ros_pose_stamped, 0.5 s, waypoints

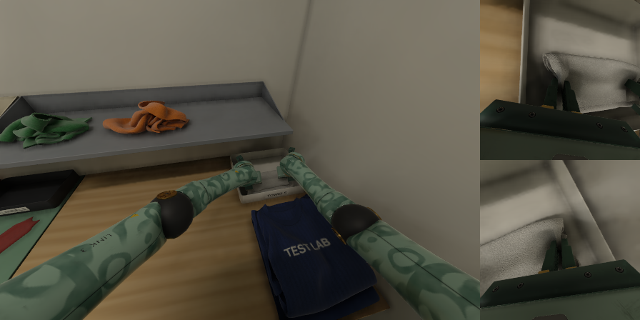R 703 -243 35, 52 -21 -83, -4 -97 22, 8. L 655 -47 38, 54 -14 -83, 2 -98 19, 11. Base. Head 0 40. Camera 142 0 610, 76 0 -64, 0 -100 0
right_pose: {position: {x: 0.7032, y: -0.2427, z: 0.0353}, orientation: {x: 0.956, y: 0.010, z: 0.270, w: 0.113}}
right_gripper: {position: 0.0084}
left_pose: {position: {x: 0.6551, y: -0.0474, z: 0.0378}, orientation: {x: 0.955, y: 0.039, z: 0.282, w: 0.087}}
left_gripper: {position: 0.0108}
base: {forward: 0.0000, left: 0.0000, turn_left: 0.000}
head: {pan: -0.001, tilt: 0.699}

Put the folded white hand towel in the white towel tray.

right_pose: {position: {x: 0.7033, y: -0.2446, z: 0.0366}, orientation: {x: 0.956, y: 0.009, z: 0.270, w: 0.113}}
right_gripper: {position: 0.0404}
left_pose: {position: {x: 0.6552, y: -0.0466, z: 0.0396}, orientation: {x: 0.955, y: 0.038, z: 0.281, w: 0.084}}
left_gripper: {position: 0.0398}
base: {forward: -0.0001, left: 0.0002, turn_left: 0.000}
